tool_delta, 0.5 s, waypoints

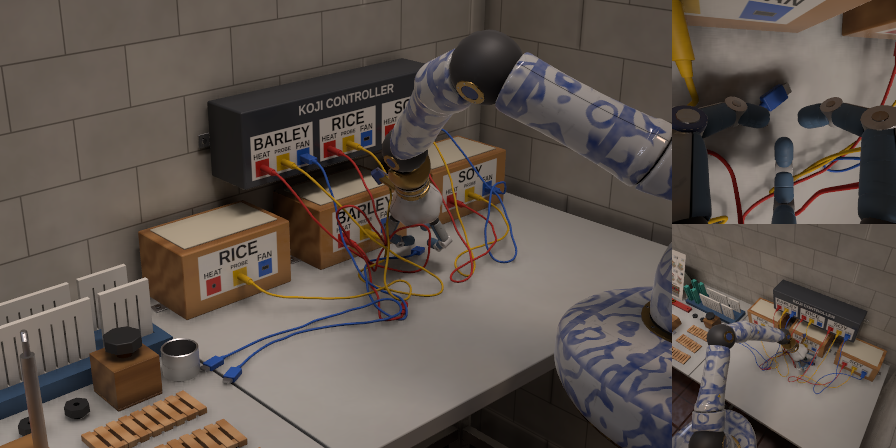R 147 709 1636, 17 85 51, 95 -27 13, 28, tips 0 -22 133, 19 11 133, -19 11 133. Base. Camera 1548, -1 38 92, 100 1 0

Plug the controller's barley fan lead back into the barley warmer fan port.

R505491515509505485501t500500500i501500500m500500500 B500500500
